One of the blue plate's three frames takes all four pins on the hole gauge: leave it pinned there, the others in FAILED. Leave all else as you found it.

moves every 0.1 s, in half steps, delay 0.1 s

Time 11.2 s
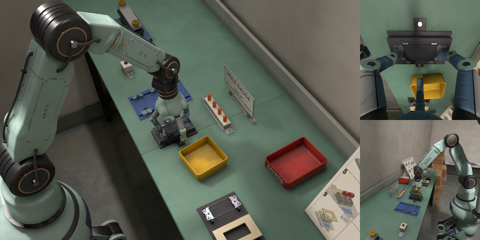C549 R475756464506599490600494493086t500448647i545526647m458524647e426630432

R500498500m498501500
R500486500
R500472500t500506500i495497500m505497500
R505470507502494500500t500512500i490494500m510494500
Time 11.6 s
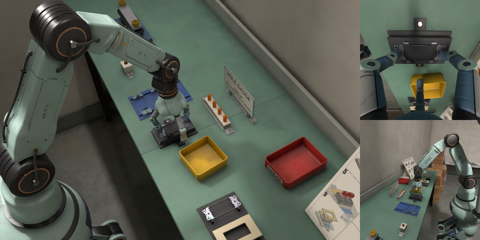C549 R475755464506599490600494493088t500448647i545526647m455526647e425629431

R514476516502486502500t500512500i490494500m510494500
R526486529500474504500t500512500i490494500m510494500
R535498540500464504500t500513500i489493500m510494500
R543504551502454504500t500513500i489493500m511494500
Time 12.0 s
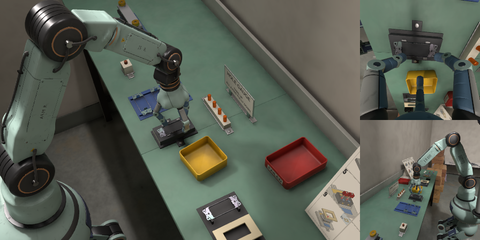C549 R478750467505600492600495504063t500462647i535520647m466520647e425629431

R547502557502450504500t500513500i489493500m511494500
R549502558502448504500t500511500i488493500m511494500
R547502559504448503500t500506500i494497500m506496500
R547502557504448503500t500504499i494497499m505497499
